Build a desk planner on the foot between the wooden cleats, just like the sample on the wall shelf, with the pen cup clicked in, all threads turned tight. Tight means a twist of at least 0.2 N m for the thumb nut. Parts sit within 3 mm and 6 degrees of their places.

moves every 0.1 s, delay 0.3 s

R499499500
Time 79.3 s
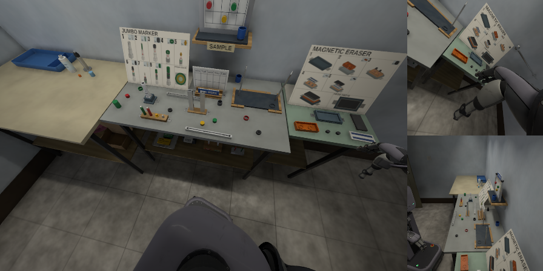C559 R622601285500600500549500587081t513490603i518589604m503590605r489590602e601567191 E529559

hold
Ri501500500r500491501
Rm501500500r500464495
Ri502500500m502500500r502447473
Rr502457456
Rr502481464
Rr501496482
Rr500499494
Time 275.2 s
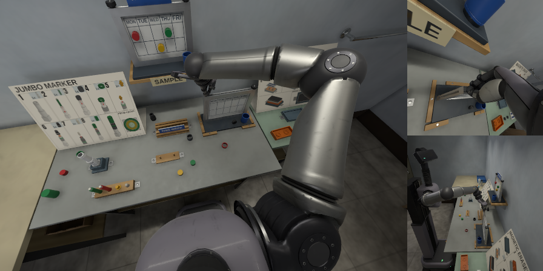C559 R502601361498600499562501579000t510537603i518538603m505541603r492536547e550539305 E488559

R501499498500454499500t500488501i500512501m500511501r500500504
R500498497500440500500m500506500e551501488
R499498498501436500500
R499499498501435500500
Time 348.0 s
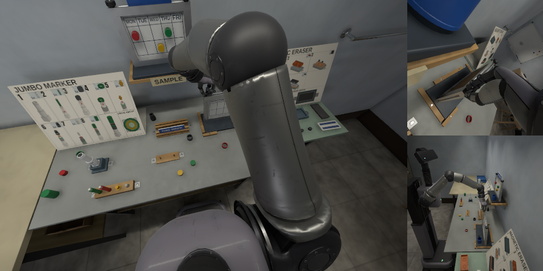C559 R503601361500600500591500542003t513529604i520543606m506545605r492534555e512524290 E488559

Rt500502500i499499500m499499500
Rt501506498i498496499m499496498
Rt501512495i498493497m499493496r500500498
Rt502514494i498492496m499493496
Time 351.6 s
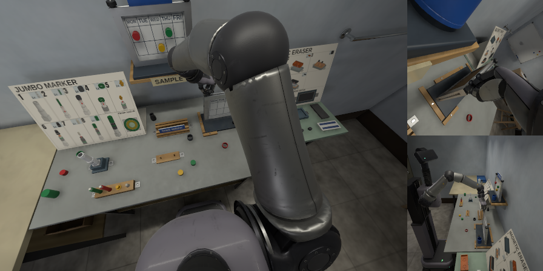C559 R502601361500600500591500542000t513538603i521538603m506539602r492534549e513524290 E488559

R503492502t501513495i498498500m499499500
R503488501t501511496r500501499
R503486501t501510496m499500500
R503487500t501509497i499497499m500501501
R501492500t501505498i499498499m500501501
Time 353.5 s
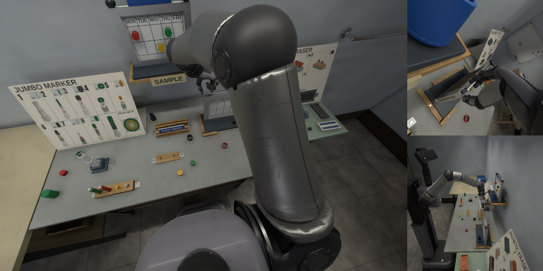C559 R502596361500600500591500542035t512515604i521563606m505564606r492534554e513522289 E488559

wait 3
R500500499
R500501499
R500503499
R500506499
R500508499
R500510499
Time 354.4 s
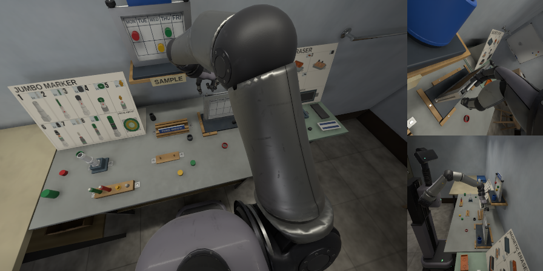C559 R503597361500600500591500542039t513513605i520564605m505565605r492534555e513523289 E488559

R499509499
R499507499
R499504500
hold
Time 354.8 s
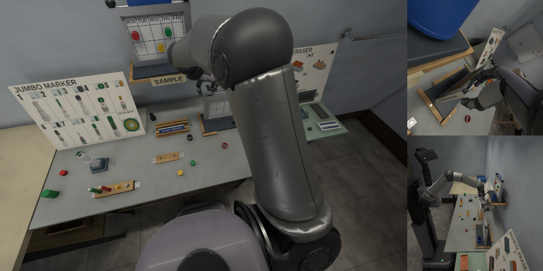C559 R503599361500600500591500542039t513513605i520564605m505565605r492534555e513523289 E488559

hold
hold
Rt500505500i500495500m500496500
Rt500506500
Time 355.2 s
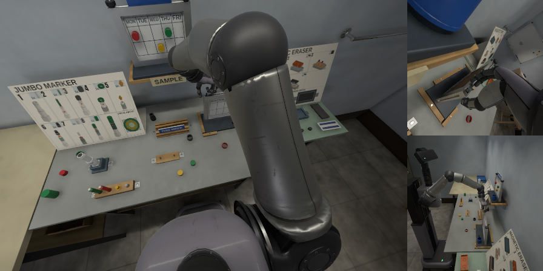C559 R502601361500600500591500542039t513513605i520564605m505565605r492534555e512524290 E488559

Rt500506500i500495500m500495500
Rt500505500i500494500m500495500
Rt500505500i500495500m500496500
Rt500505500i500494500m500495500
Rt500505500i500494500m501495500
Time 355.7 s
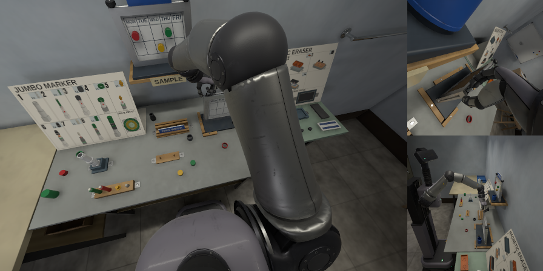C559 R502601361500600500591500542029t513519605i520560605m505561605r492534555e512524290 E488559

Rt500504500i500494500m501495500
Rt500505500i500494500m500495500
Rt500505500i500494500m500495500
Rt500505500i500494500m500495500
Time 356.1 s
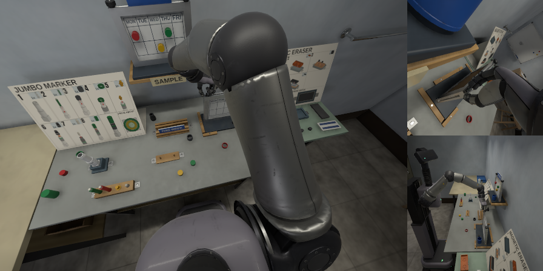C559 R502601361500600500591500542015t513525605i520552606m505554605r492534555e512524290 E488559

Rt500505500i500494500m500495500
Rt500505500m500495500
Rt500505500m500495500
Rt500505498i499496499m500498499
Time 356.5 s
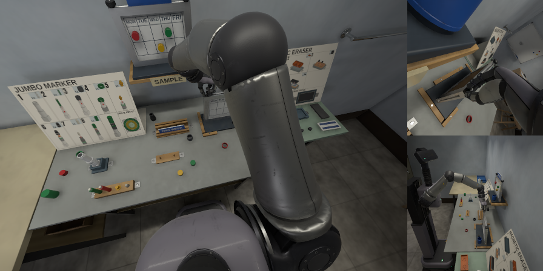C559 R502601361500600500591500542005t513530605i520546606m505549605r492534555e512524290 E488559

Rt501511495i498495498m499496497r500500498
Rt502516493i497492497m499494496
Rt502516493r500500497
Rm500496498
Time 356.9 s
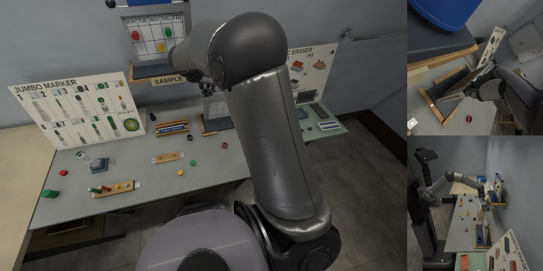C559 R502601361500600500591500542000t513534605i520540605m506544605r492534555e512524290 E488559

Ri499494497r500500498
Rr500500498
R502498500500496500500t502511495i499497498m500499499
R502498500500488500500t501499499i500506501m500508501r500500501
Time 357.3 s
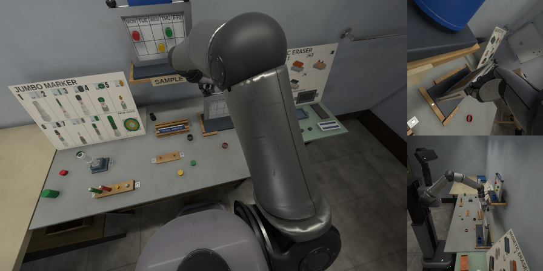C559 R502601361500600500591500542000t512537603i519538604m505540603r492534553e512524290 E488559

R502498500500480500500t500486501i500518502m501517502r500500504
R502498500501476500500t501481502i500520502r500500505
R501498499501474500500t500482501i500517501m500516502r500500503
R500498499500474500500t500491500i499510500m500508501e516487493
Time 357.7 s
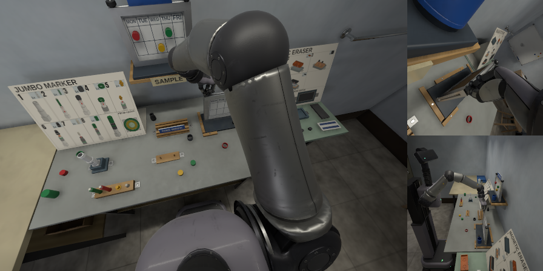C559 R502601361500600499588500548000t512535603i520540604m505544603r492534552e514522289 E488559

R499499499500474500500t500509500i499493500m500496501
R499499499500474500500t500510500i500494500m500495500
R499499499500478500500t500508500i500493500m500494500
Rt500506499i500492499m500494499
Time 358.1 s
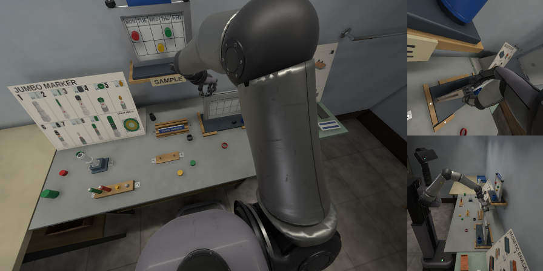C559 R503601361500600500570500572031t513518604i520560606m506561605r492534555e518518286 E488559

Rt500505500m500494500
Ri500493500m500494500
Rt500504500i500495500m500495500
Rt500505500i500495500m500494500
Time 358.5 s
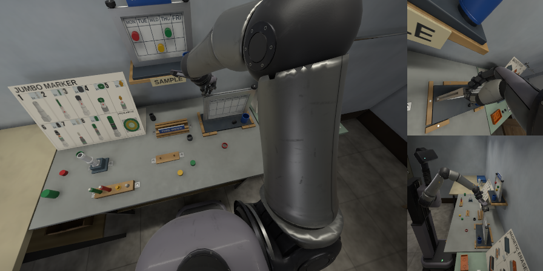C559 R502601361500600500552500585010t513529604i520549606m506553605r492534555e521516285 E488559

Rt500505500m500494500
Rt500503500m500498500
R500499499500503500500t501509496i498495498m499496497r500500499
R500500500500516500500t502517492i497492496m499493495r500500497e491506504
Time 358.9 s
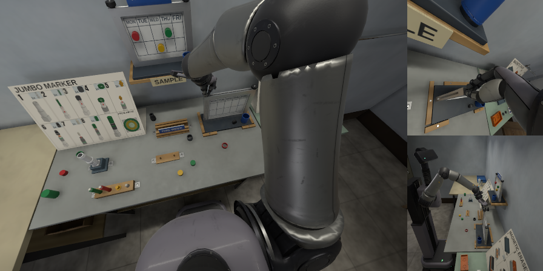C559 R502601361500600500552500586000t513533605i520543606m506546606r492534555e521516285 E488559

R500500500500532500500t502517492i497492496m499493495
R500499501501545500500t502518491i498494497m499494496
R501499501500548499500t503520490i498493497m499495497r500500498e475524515
R501499500500536499500t504522488i498492496m500494497r500500498
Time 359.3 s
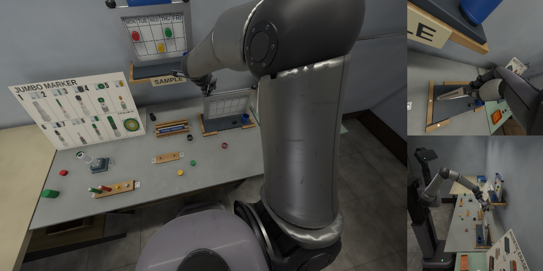C559 R502601361500600499556501583000t513535604i519538604m505543604r492534554e520517285 E488559

Rt505524487i498491495m500493496r500500498
Rt506524486i498491495r500500498
Rt505525486m498491495r500500498
Rr500500498
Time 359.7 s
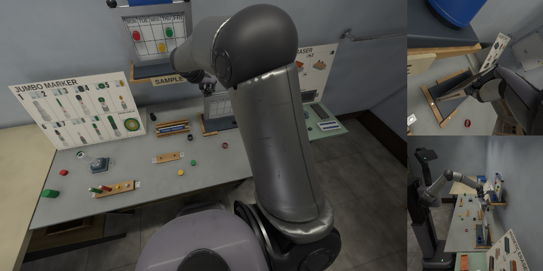C559 R502601361500600499589500545000t511537603i518537603m505541602r492534551e513524289 E488559

Rr500501498
R502497501t503520490i497494497m498494497
R502495501t503516493i498496498m498496498
R503492500t503512495i500496499m499498499r500501499
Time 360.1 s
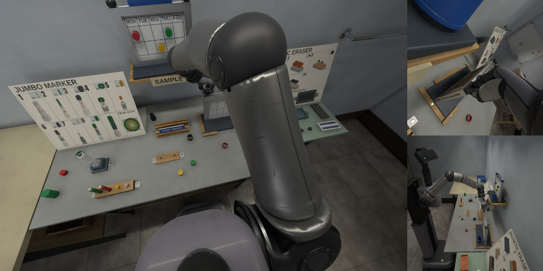C559 R502601361500600499591500542000t512538603i519537603m506540602r492534549e512524290 E488559

R504488499t504510496i502498499m501498499
R503487500t503509497i500498500m501499500
R502488500t502506498i499500500m501500500r500501500
R500492500t502503499i499500500
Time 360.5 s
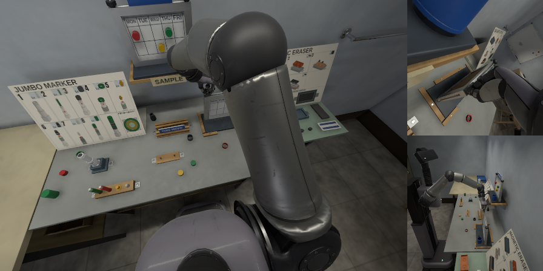C559 R502600361500600500591500542000t511537603i519537604m504541603r492535547e512524289 E488559

Rt502504498m500498499
hold
Rt502504499m500498500
Rm500499500
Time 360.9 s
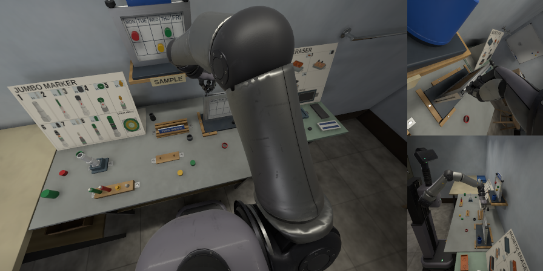C559 R503596361500600500591500542000t512538603i519540605m505543604r492536547e513523288 E488559

Rt501500500i501500500m500500501r500499501
Ri501501500m500501500r500499502
Rt500494501i502506502m500506501r500499503
Rt500484501i502516502m500515501r500499505
Rt500477501i502524501m500518501r500498506
Ri500519500m500516500r500499505
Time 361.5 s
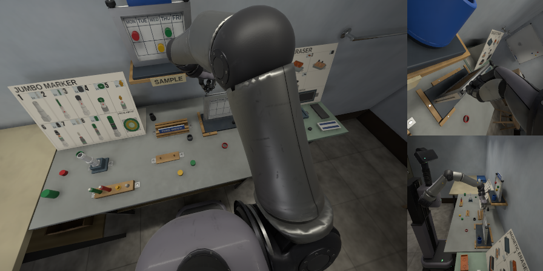C559 R503596361500600500591500542000t512537603i520542605m505544604r492535549e513523289 E488559

Ri499511499
Rt501496500i498503499m500504500
hold
hold
